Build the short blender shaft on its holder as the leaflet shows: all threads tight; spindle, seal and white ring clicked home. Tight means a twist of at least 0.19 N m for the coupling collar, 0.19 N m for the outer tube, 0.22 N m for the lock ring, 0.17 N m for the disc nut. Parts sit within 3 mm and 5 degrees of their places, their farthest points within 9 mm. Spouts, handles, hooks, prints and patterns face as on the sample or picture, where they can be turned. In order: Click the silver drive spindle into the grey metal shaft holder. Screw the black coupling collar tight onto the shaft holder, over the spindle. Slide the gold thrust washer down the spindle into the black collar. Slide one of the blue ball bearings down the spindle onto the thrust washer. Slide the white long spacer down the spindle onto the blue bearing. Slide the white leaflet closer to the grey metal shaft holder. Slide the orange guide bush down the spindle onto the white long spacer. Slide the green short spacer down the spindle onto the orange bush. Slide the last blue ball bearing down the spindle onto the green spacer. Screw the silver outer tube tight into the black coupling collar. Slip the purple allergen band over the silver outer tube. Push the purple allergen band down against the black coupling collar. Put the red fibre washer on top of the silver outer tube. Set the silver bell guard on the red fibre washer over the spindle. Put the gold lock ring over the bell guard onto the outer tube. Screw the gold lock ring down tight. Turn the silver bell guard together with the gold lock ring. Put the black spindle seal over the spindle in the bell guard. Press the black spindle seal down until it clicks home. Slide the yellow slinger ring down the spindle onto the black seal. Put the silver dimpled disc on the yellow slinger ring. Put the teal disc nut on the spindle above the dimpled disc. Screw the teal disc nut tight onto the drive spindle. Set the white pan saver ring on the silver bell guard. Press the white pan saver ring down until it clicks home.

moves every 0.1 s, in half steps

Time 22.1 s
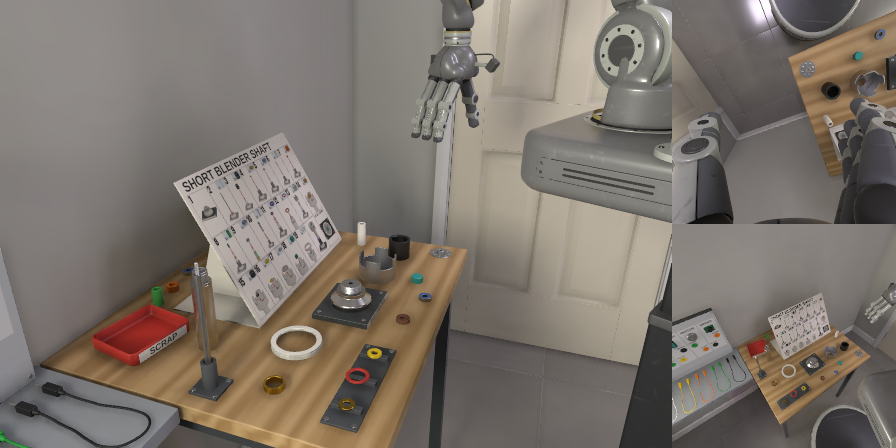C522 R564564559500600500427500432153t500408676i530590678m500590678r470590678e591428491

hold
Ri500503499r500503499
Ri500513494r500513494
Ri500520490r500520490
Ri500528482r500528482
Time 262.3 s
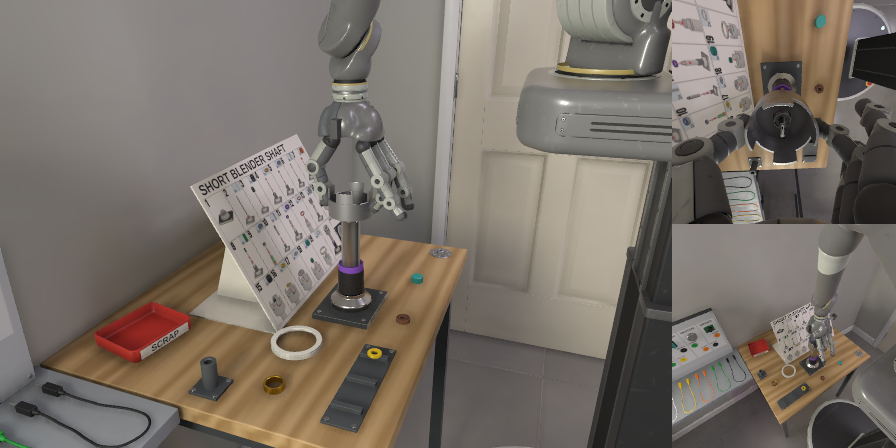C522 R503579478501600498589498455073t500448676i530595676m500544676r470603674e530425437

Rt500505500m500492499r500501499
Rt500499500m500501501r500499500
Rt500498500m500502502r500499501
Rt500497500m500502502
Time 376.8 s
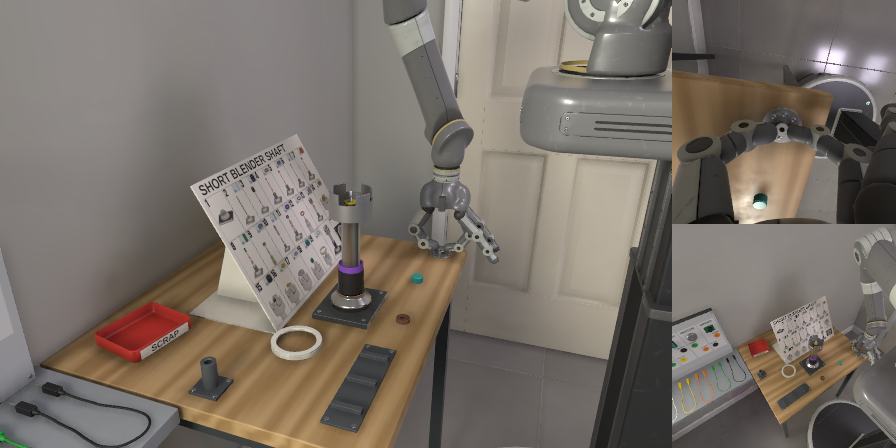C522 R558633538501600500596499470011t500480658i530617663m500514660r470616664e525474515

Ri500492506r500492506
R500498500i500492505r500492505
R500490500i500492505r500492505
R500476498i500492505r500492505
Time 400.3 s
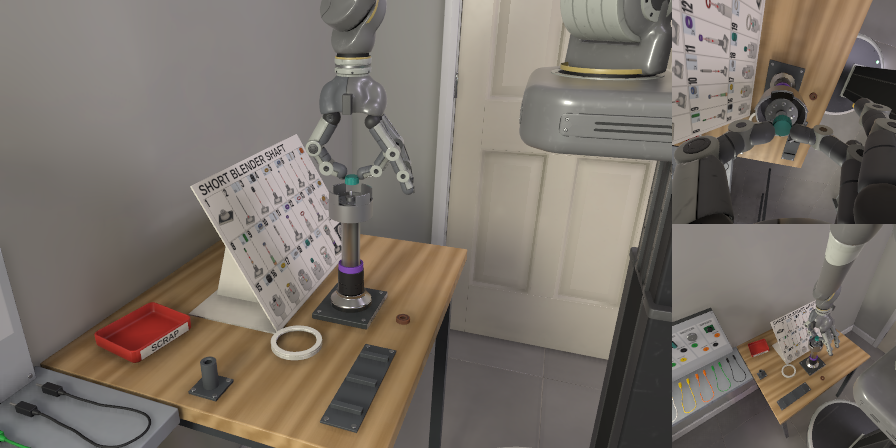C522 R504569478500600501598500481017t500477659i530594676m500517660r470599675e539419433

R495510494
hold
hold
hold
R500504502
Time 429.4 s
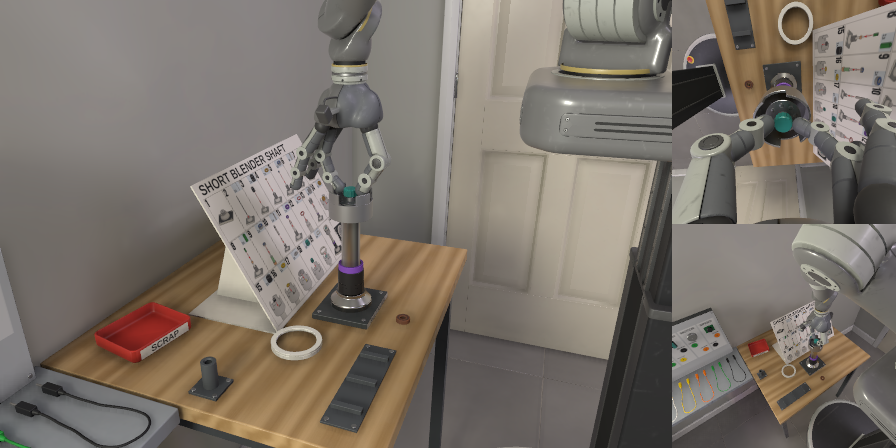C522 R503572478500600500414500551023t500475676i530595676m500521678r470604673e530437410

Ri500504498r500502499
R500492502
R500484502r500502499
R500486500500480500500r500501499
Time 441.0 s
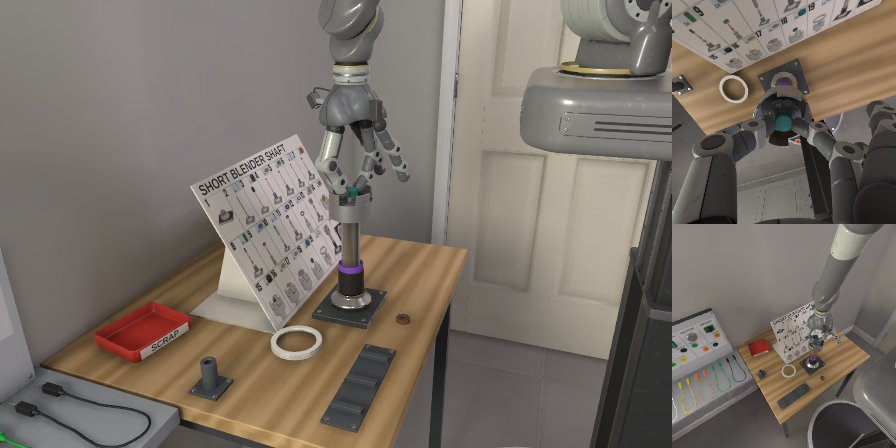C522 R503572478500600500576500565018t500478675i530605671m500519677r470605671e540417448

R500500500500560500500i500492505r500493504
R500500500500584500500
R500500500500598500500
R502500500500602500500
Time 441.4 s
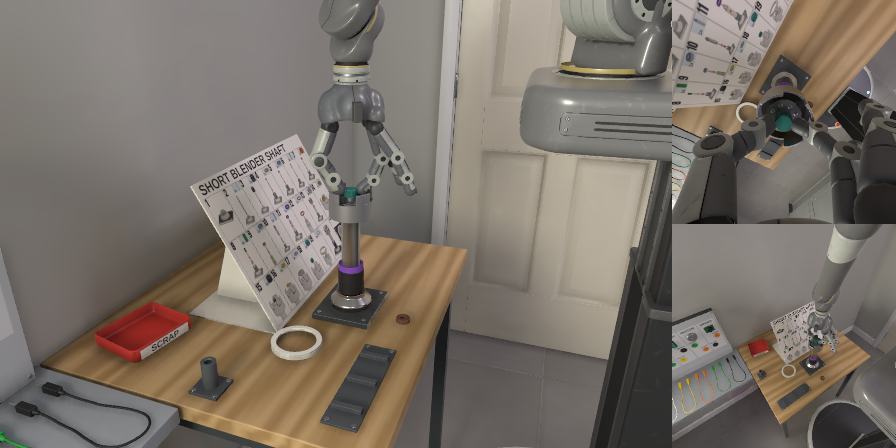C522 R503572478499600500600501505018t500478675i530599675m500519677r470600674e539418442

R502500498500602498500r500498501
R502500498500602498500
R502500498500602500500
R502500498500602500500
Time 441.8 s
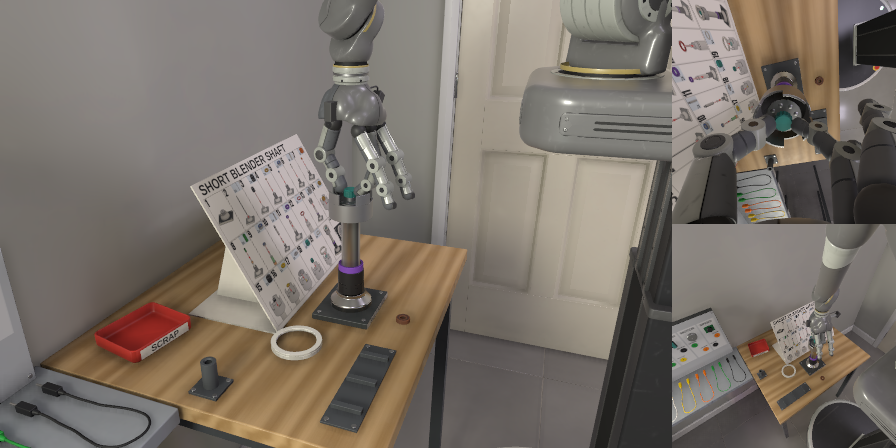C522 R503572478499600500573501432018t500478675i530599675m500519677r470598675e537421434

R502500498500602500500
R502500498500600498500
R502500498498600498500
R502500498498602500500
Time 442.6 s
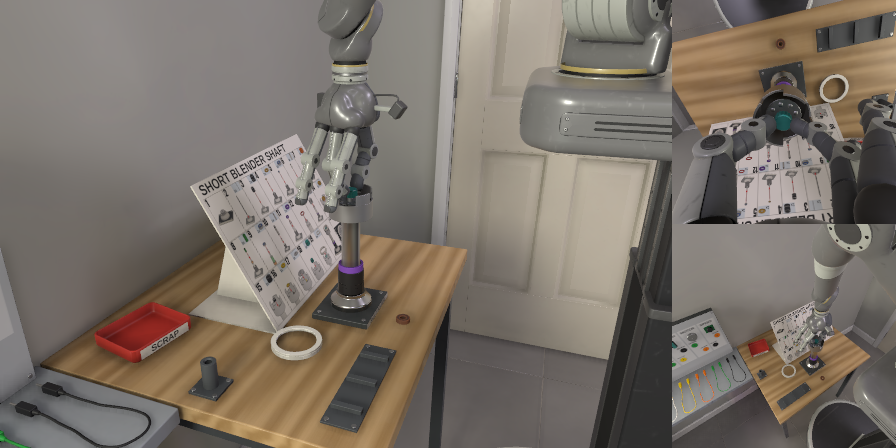C522 R503572478499600501434500425017t500478675i530599675m500518677r470598675e533428421

R500502498498598500500
R500504498498596500500t500508498i500501499m500491498
R500506498500596498500t500504499i500503498m500498500r500502498
R500506500500598498500i500506496r500506496
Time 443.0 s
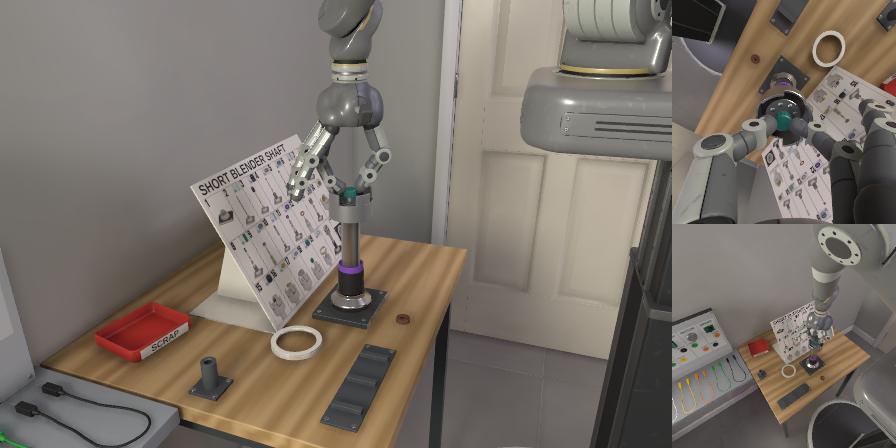C522 R503571478500600500400500491016t500479675i530600674m500517676r470599675e533431417

R500506500498594500500i500508495r500509495
R500506498498578500500i500508495r500509495
R500506500500560500500
R500504500500534500500i500504497r500504497
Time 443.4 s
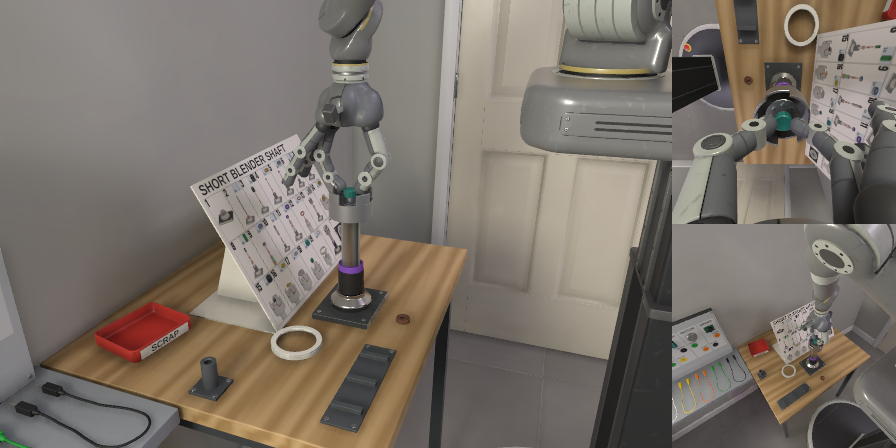C522 R503572478499600500410499544016t500479675i530608669m500518677r470608669e532433414

hold
R500506500i500502499r500502498
Rr500502499
Rt500503499r500501500
R498504498t500501500i500499500m500499500
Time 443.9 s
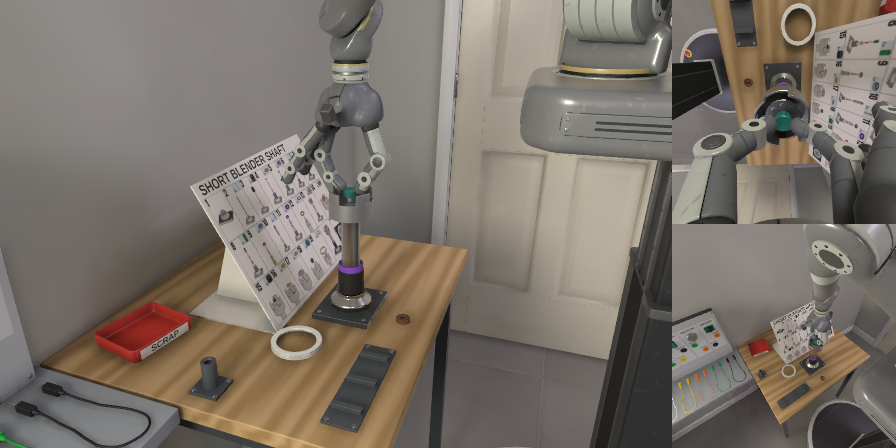C522 R503572478499600500411499546016t500479675i530611668m500518677r470611667e532433414

R500500500t500499500m500501500r500498501
R500492500t500498500i500499500m500502500
R500488498500494500500
R500490498500476500500i500502499r500502499
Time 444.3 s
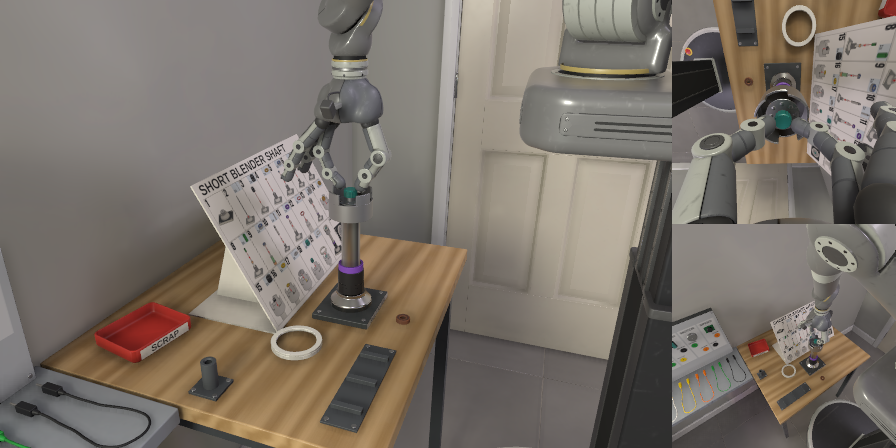C522 R503570478499600500409499542019t500477675i530609668m500520677r470609668e533432414

R500496500500452500500t500498501i500508495m500502501r500509494
R500500500500426498500i500510494m500503501r500511492
R500500500500408500500i500510493r500511492
R500500500500402500500t500499500i500507494r500507494
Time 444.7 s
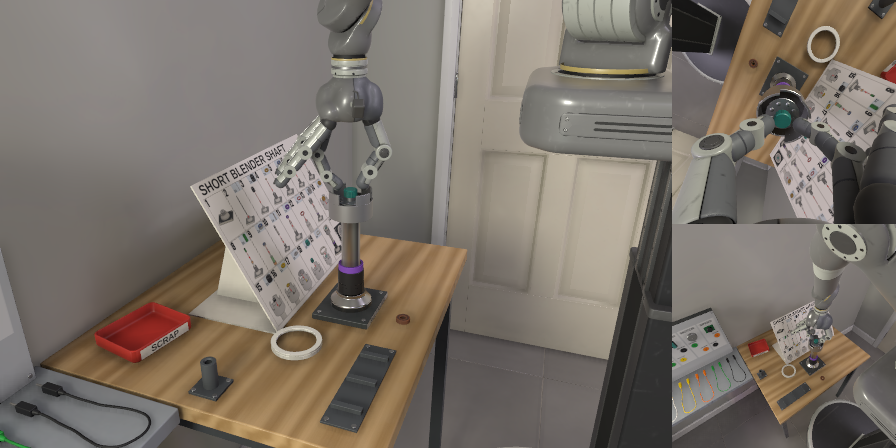C522 R503569478500600500401499484023t500476676i530621660m500522678r470622660e534429417

R500500498500402500500i500504496r500504496
R500500498500402500500i500505496r500501499
R500500500500402500500i500503497r500505496
R502500500502402500500i500505496r500505496
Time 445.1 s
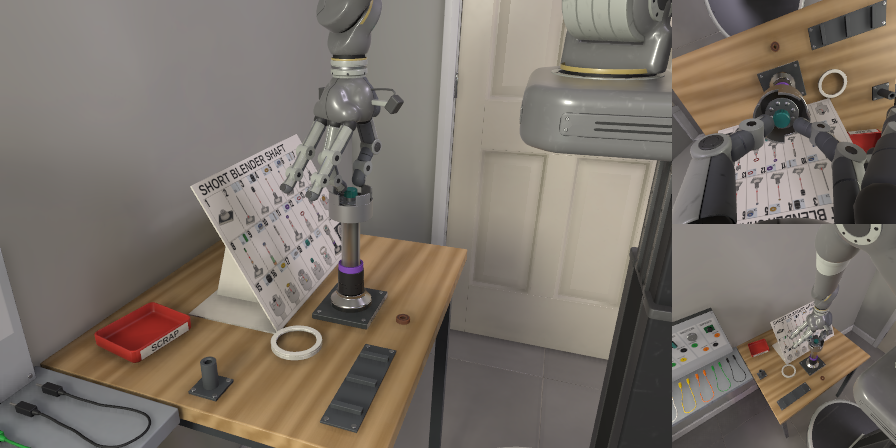C522 R503570478500600500440500420024t500475676i530623659m500522678r470623659e535426422

R502500500502402500500i500502498
R502500498500400500500
R500500500500398500500r500501499
R500500500500398500500
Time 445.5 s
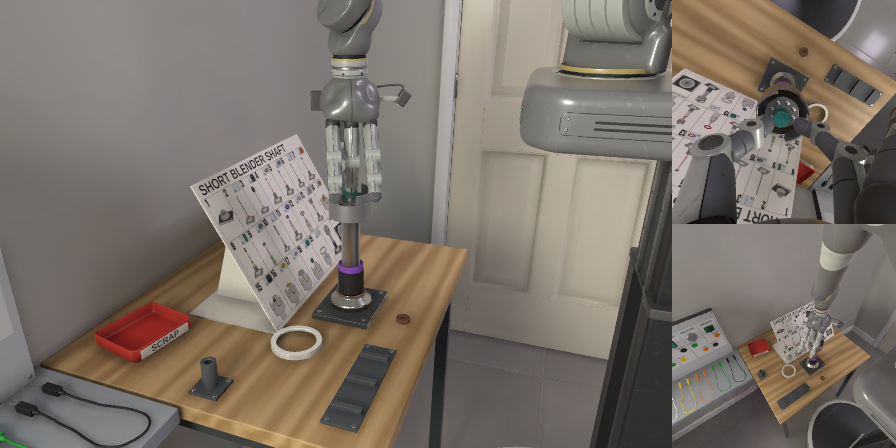C522 R503570478500600500513500401024t500475676i530624657m500522678r470623658e537423427

R502500500500398500500
R502500500500398500500
R502500502500398500500
R502498502500398500500
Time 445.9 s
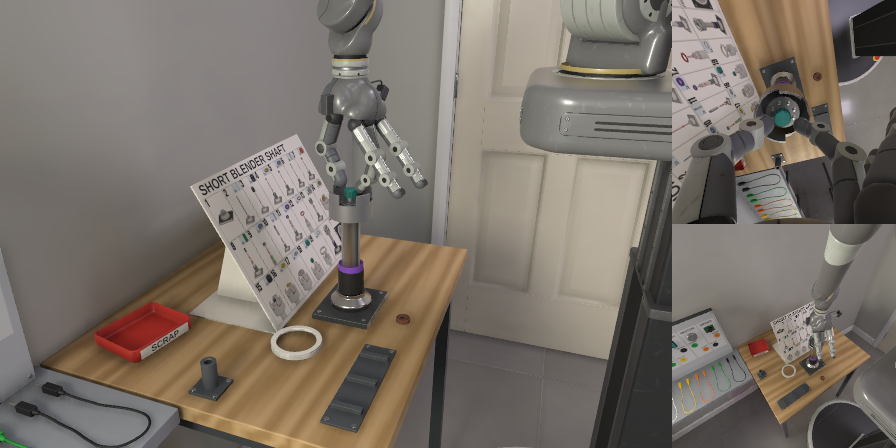C522 R503570478500600500580500440024t500475676i530625657m500522678r470623658e539419434

R502498500500396500500
R502500500500396500500
R500500502500398500500
R500500502500398500500
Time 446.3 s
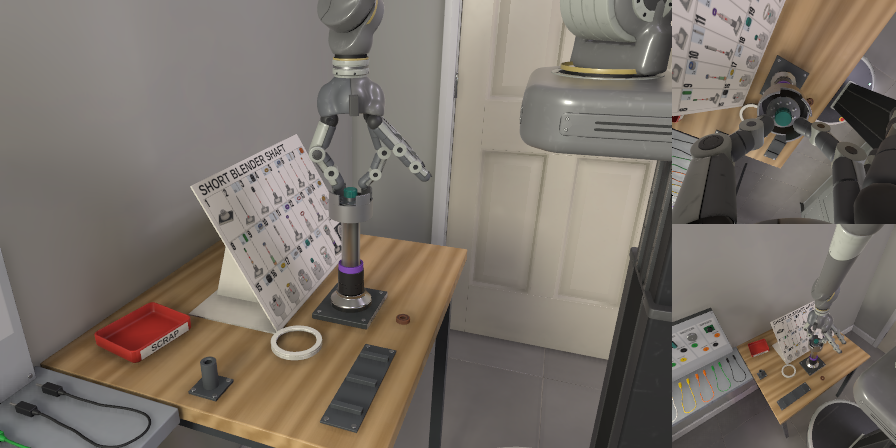C522 R503569478500600500599500515024t500475676i530625657m500522678r470623658e541417441

R500500502500398500500
R500500502500410500500
R500500500500430500500
R500506500500456500500
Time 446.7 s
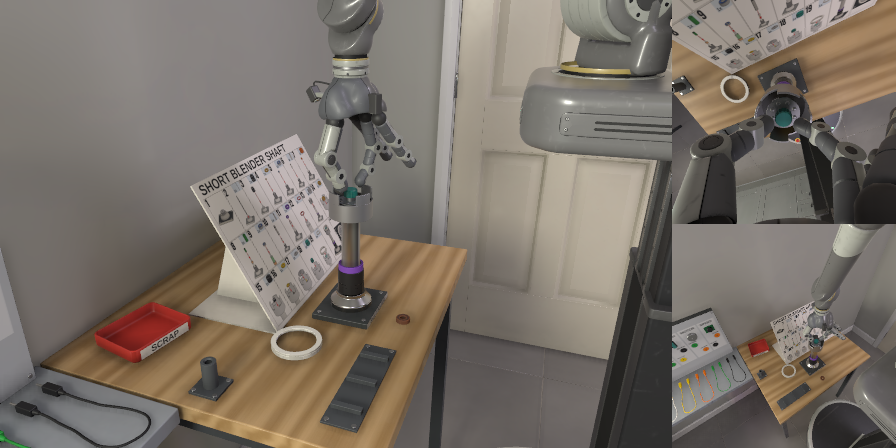C522 R503570478500600500571500570024t500475676i530625657m500522678r470623658e543415447

R500516500
R500516500498498500500t500505500m500496500
R500508500
Rm500500501
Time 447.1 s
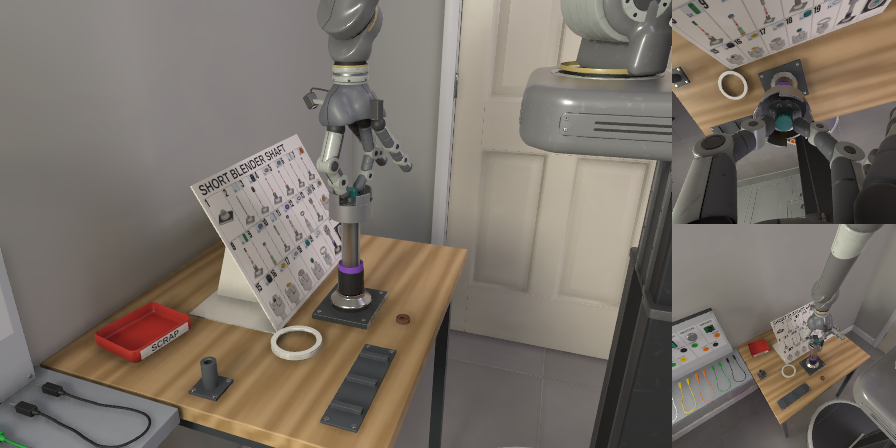C522 R503572478500600500569500573021t500477676i530625657m500521678r470623658e541416449

Rt500502499m500497499r500501499
Rt500505498i500495504m500491497r500498501
Rt500509496i500493506m500485494r500494505
Rt500510496i500493506m500484494r500492507
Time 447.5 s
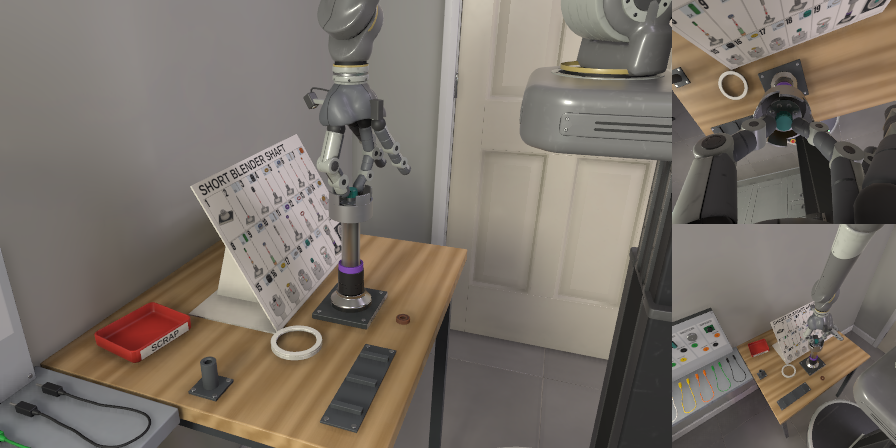C522 R503572478500600500569500573018t500478675i530620661m500520677r470617664e541416449

Rt500510496i500492506r500493505
Ri500492506r500494504
Ri500492506r500495503
Ri500492505r500493505
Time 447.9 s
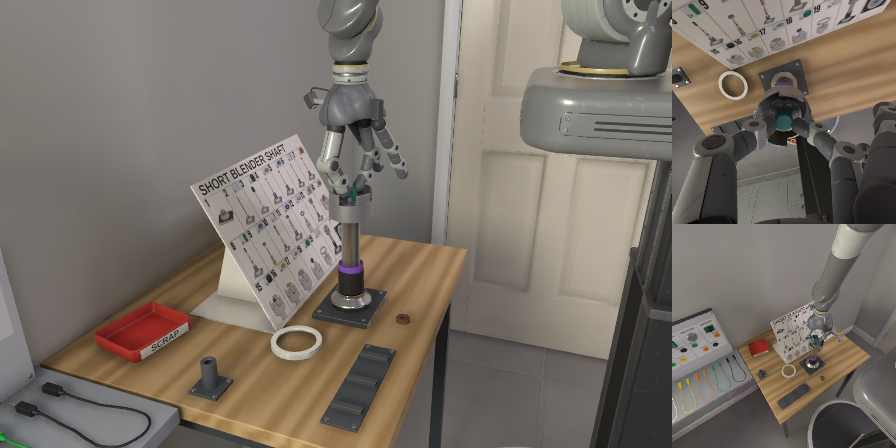C522 R503572478500600499569500573018t500479675i530611668m500520677r470610669e541416449

R500502500500516500500t500518492i500492505m500472487r500495503
R500502500500540500500t500529486m500457476
R500502500500566500500t500531485i500493504m500454473r500502499
R502504498500588500500t500529486i500494503m500457474r500506496
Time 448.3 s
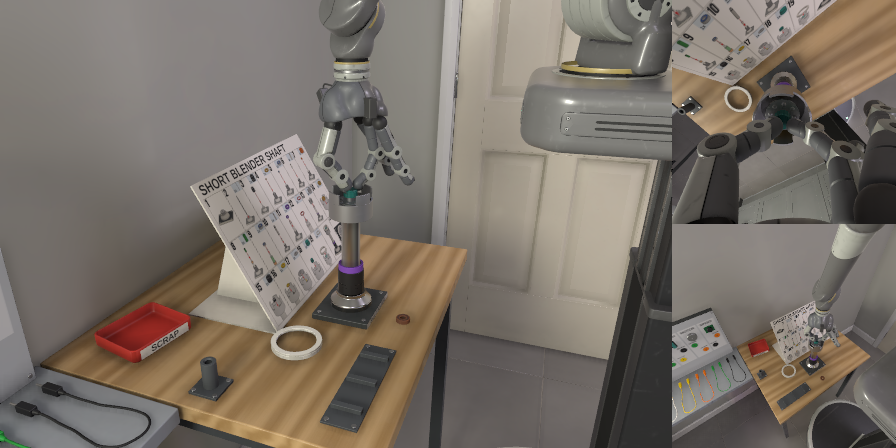C522 R504571478499600499591501542004t500487672i530603673m500513675r470603674e541416447

R500512496500602500500t500519491m500465480
R498514496500606498500t500520490i500496502m500464479
R498514496500606498500i500497501
R498514496500606498500t500521489i500497501m500463477
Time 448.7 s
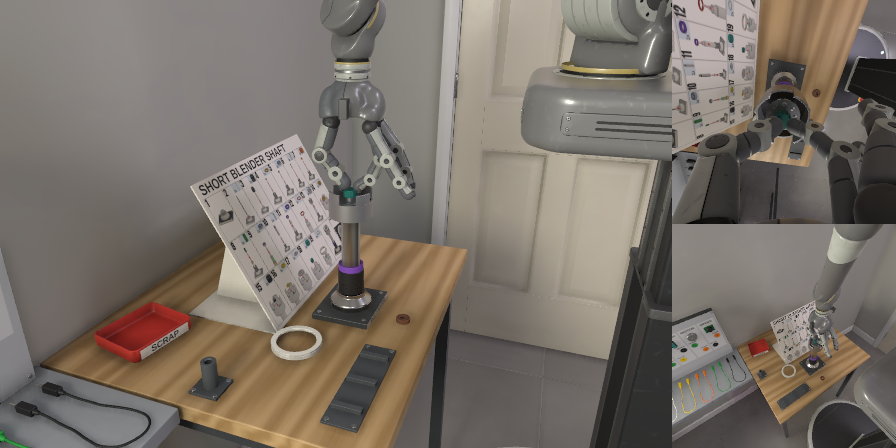C522 R504571478499600500593501464004t500487672i530597675m500513675r470605672e539418439

R498516496500606498500
R498516498500606498500t500522489i500499501m500461476r500504498
R500516498500604498500
R500518498498604498500
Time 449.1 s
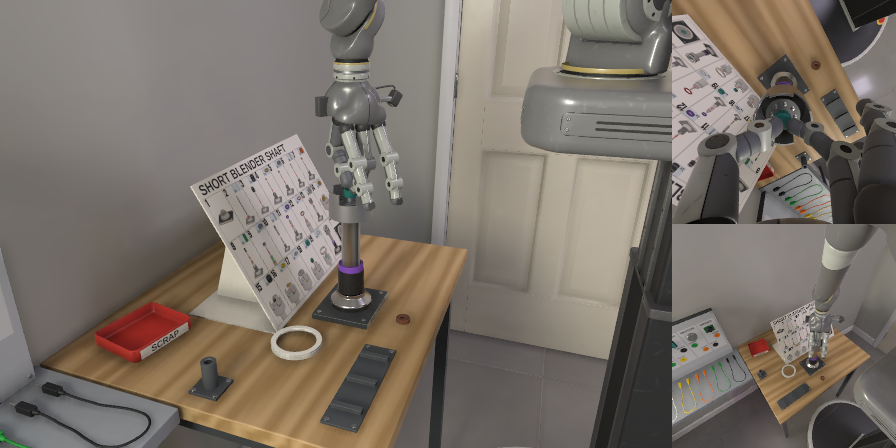C522 R503571478499600501539501408004t500487672i530596676m500513675r470607671e537422431

R500518498498604498500t500523488i500498501r500499500
R500518498498602498500r500497502
R500518498498602498500r500496502
R500520498498602498500r500495503
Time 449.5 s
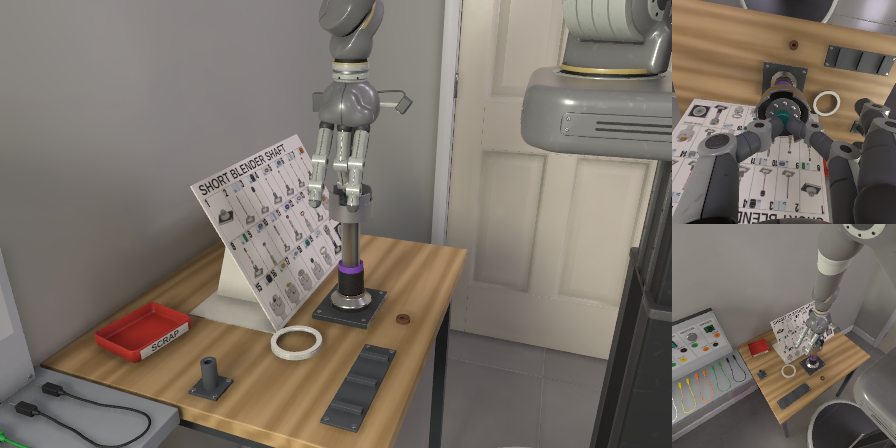C522 R503571478499600501462500407004t500487672i530595676m500513675r470604672e535425424

R500520498498600498500r500497501
R500520498498600500500r500497501
R500522498498602500500
R502522498498602500500r500495502e478532480
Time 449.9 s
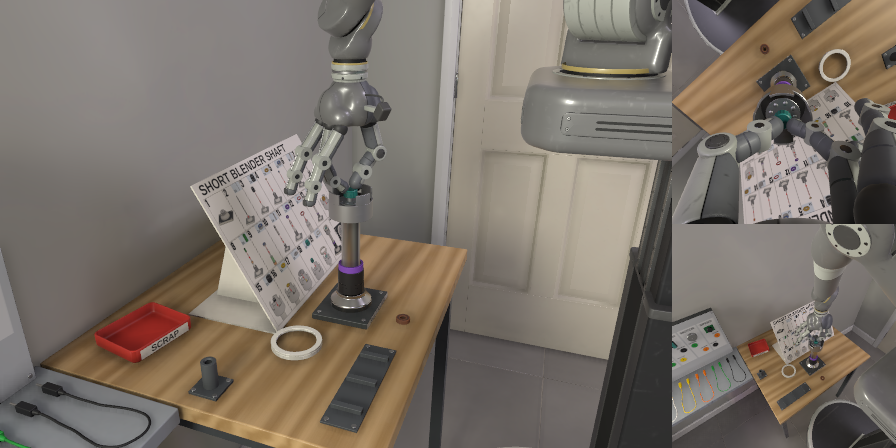C522 R503571478500600501409500459004t500487672i530595676m500514675r470600674e533429419

R500522498496602500500e478532480
R502524496498600500500m500460475r500495502
R502524496498594500500e481528484
R501526494498570500500e481528486
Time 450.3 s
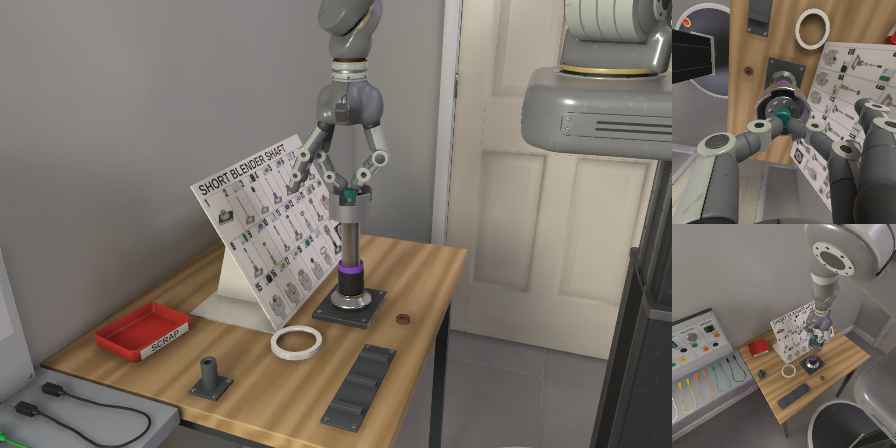C522 R503571479500600501404500527004t500487672i530595676m500514675r470595676e532433414

R499526492498544500500e483520493
R497526492498524500500e486514499
R497526492
hold
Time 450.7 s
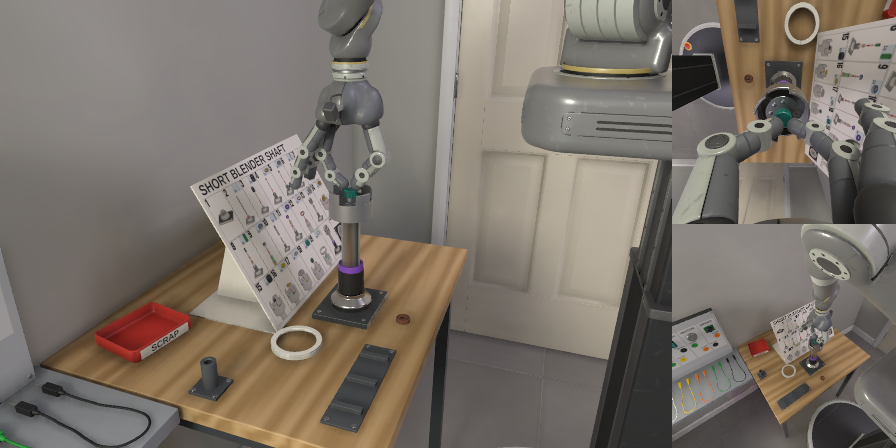C522 R503571479500600500409500541004t500487672i530595676m500514676r470595676e531434413

hold
R497514492t500519491i500502499m500463479r500502499
R497500492t500507497i500514492m500480490r500513493
R497490490t500493503i500522487m500501500r500521488
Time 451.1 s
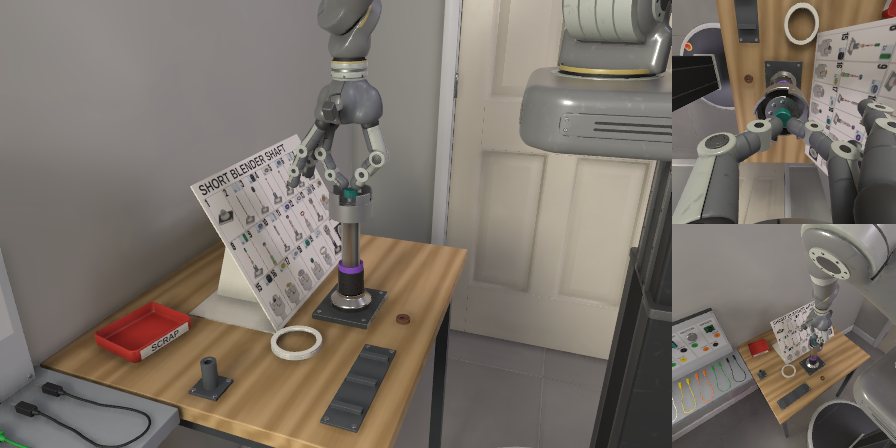C522 R503570479500600500409500541004t500486672i530602673m500513676r470602673e532434413

R497480486t500488504m500510503r500523486
R491480465500498500500t500477504i500516489m500523504r500518487
R481492443500494500500t500474502i500511491m500528503r500511491
R473520426500474500500t500472501m500528501
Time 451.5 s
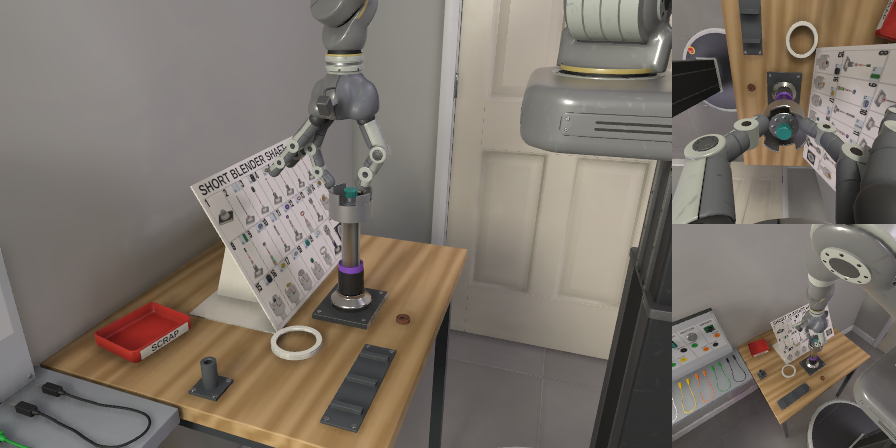C522 R500568469500600500407500537046t500465676i530622659m500534678r470621660e537431408

R469546422500454500500t500472500m500527500r500505496
R470566434500442502500t500475500i500504497m500524500
R469578446498438502500r500502498
R468584457498440502500i500503497m500508499e459556488
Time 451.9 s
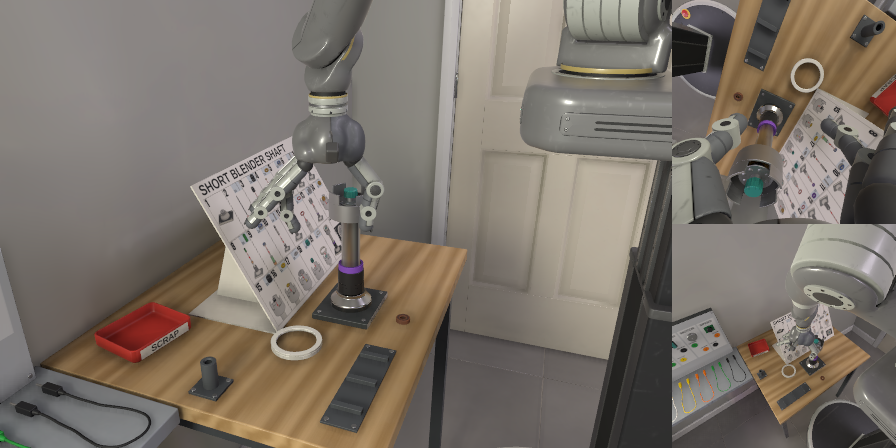C522 R493583455500600500400500493098t500439676i530624657m500560679r470625657e534438403

R467588465500444502500i500501499
R466590473500448502500
R464590481498452502500
R463592487498456502500
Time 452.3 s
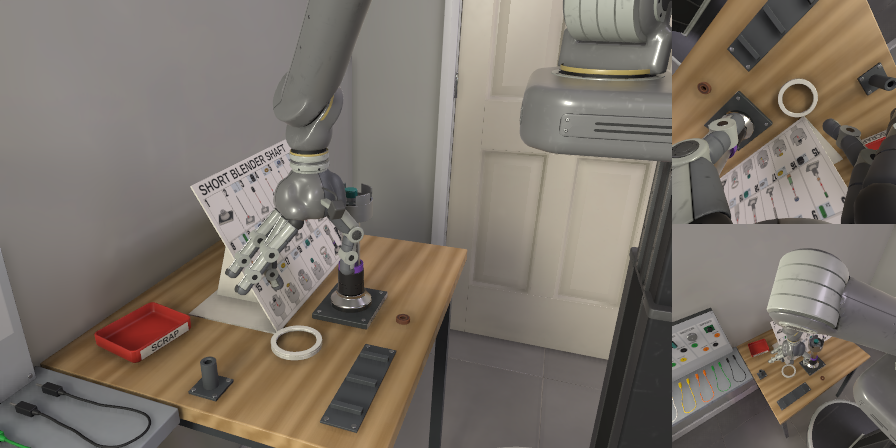C522 R485603449499600500410499455102t500437676i530625657m500562678r470625657e524454401

R463592489498462502500
R467586491500472502500e464578501
R473576494500480502500e472570500
R484554497e480548506
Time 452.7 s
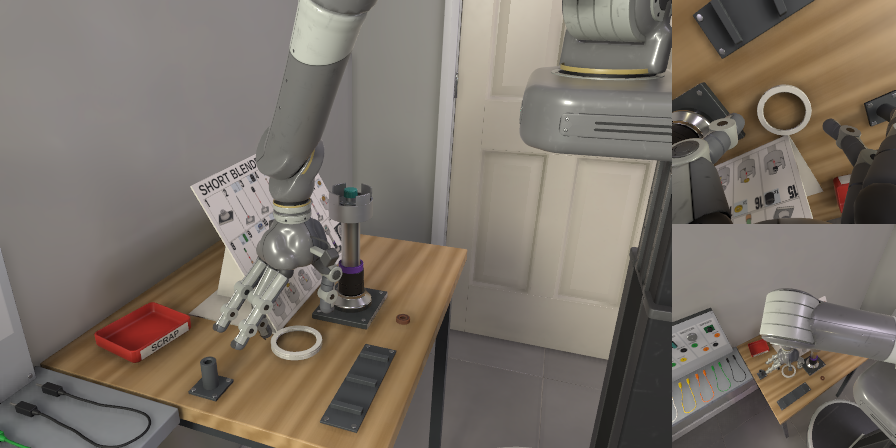C522 R479621447500600499421499438102t500437676i530625657m500562678r470625657e515471402

R492534501e488528505
R498516500
hold
hold
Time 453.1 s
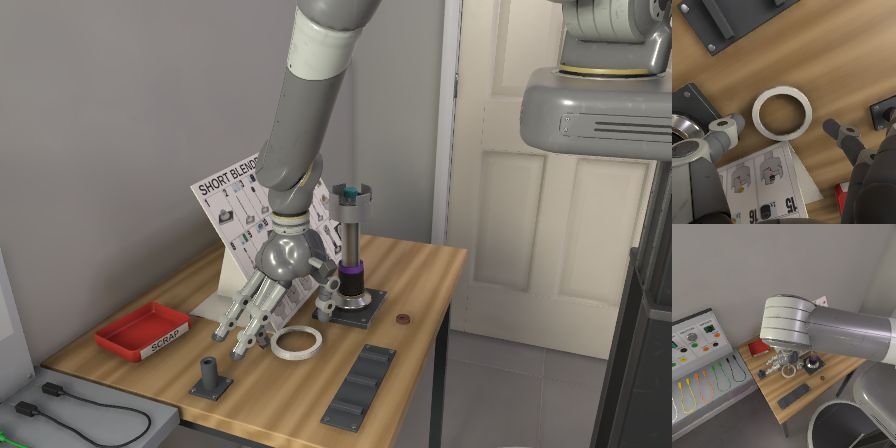C522 R478624447499600499421499439102t500437676i530625657m500562678r470625657e514475402

hold
R500504502500498502500
R500512504
R500520504
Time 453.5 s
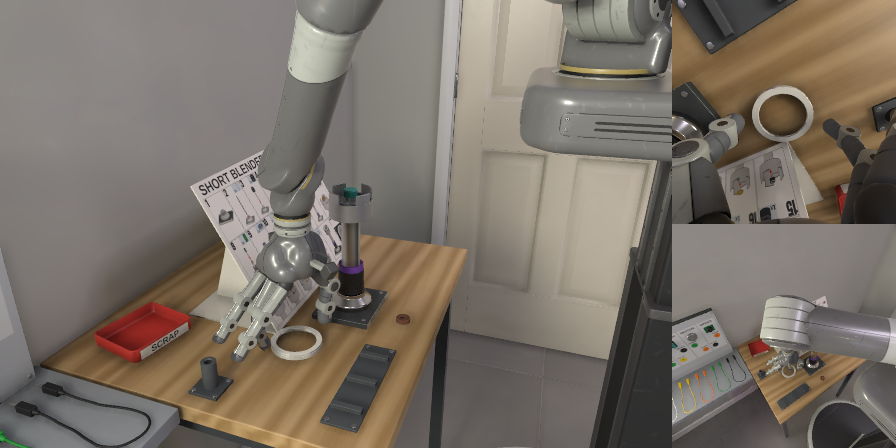C522 R478626448498600499422498438102t500437676i530625657m500562678r470625657e513475403

R498524502
R500522500
R500514500
hold
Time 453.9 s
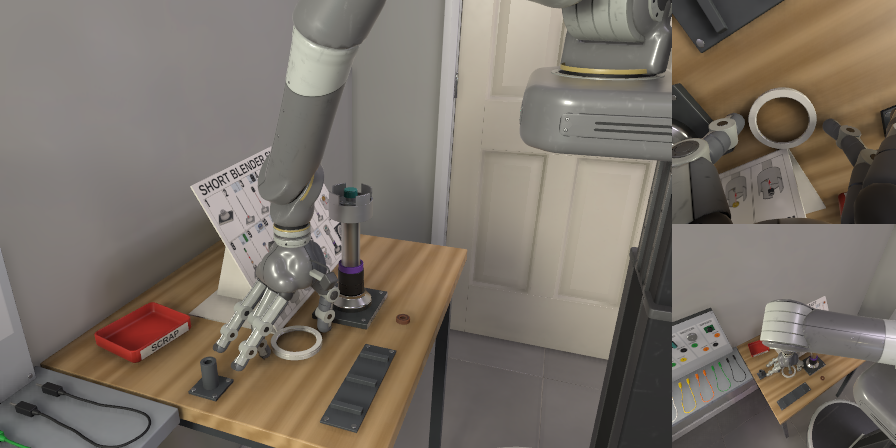C522 R478630448498600499422498438102t500437676i530625657m500562678r470625657e512479404

hold
Rt500506500m500495500
Rt500507500
Rt500506500m500495500
Rt500502500m500495500
Rm500495500
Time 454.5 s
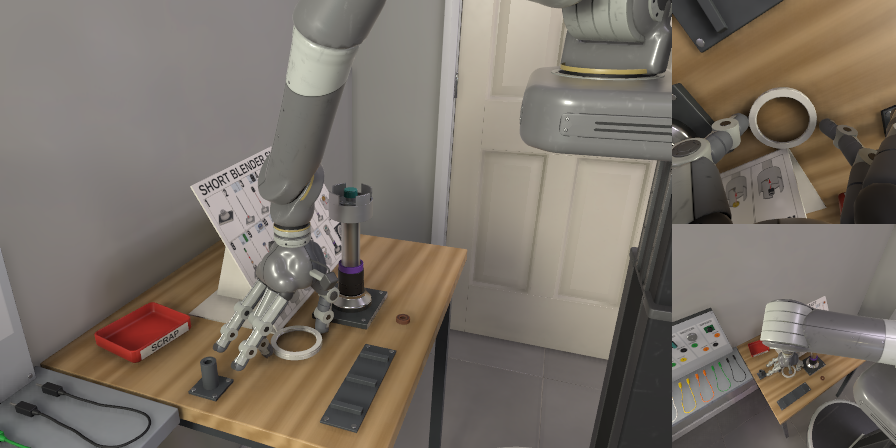C522 R478630448498600499422498438091t500442676i530625657m500556678r470625657e512479404

Rt500501500m500495500
Rt500502500m500495500
Rt500503500m500495500
Rt500504500m500495500
Rt500501500i500499501m500497500r500499501
Rt500502500i500494505m500495500r500494505
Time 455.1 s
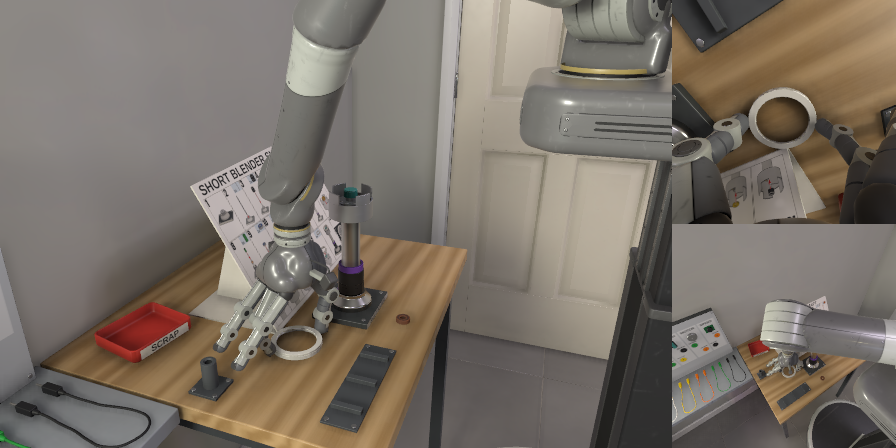C522 R478630448498600499422498438085t500443676i530624657m500551678r470624657e512479404

Ri500493506r500493506
Rt500503500i500493506m500494500r500493506
Rt500504500i500492506r500492506
Ri500493505
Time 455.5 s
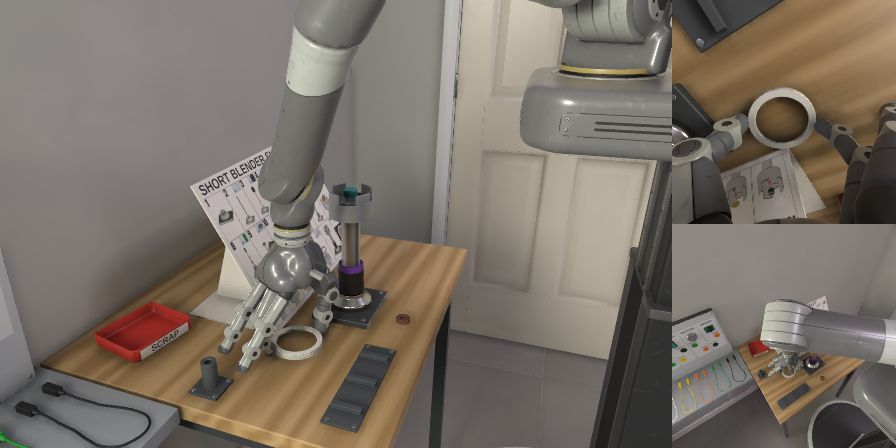C522 R478630448498600499422498438084t500443676i530615665m500550678r470615665e512479404

Rr500495503
R502488500i500495503r500495503
R502472500
R506444499i500496502r500497502
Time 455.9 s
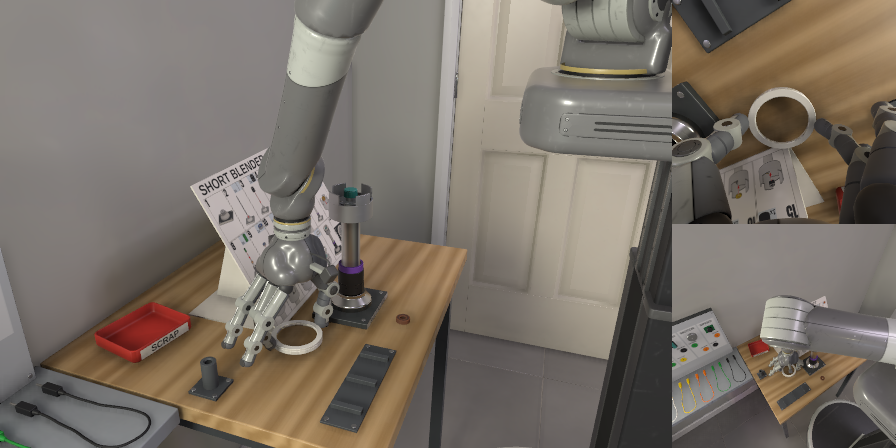C522 R478625448498600499422498438084t500443676i530610668m500550678r470610668e513476403

R512422499e527436488
R516406497500502500500e537426485
R520400496e543420486
R520396496500502498500e549418490
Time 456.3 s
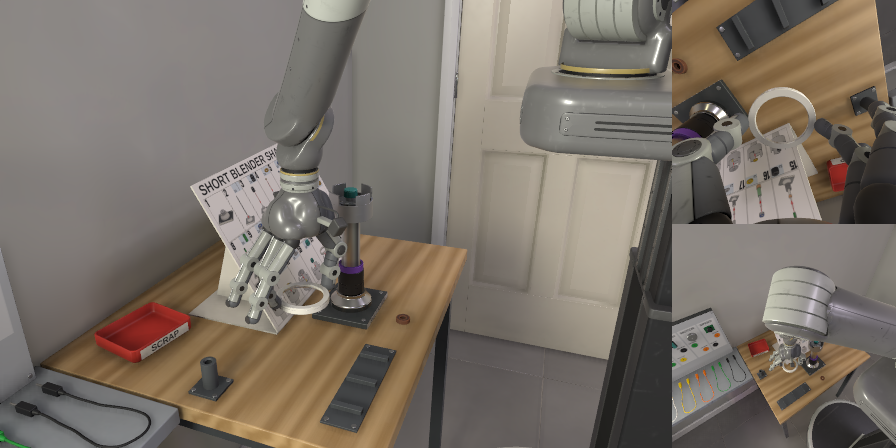C522 R482604447497600499421497439084t500443676i530608669m500550678r470608669e521460401

R520396500500504498500e553420491
R522396504e556424495
R523398508500502498500
R523400516500504498500
